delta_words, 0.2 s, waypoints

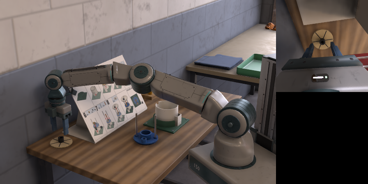R -335 744 1436, 0 100 1, 82 0 -58, 58. Base. Camera 808, 0 37 93, 100 1 0

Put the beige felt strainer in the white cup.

R right 1 down 7 near 1 cw 2 B500500500
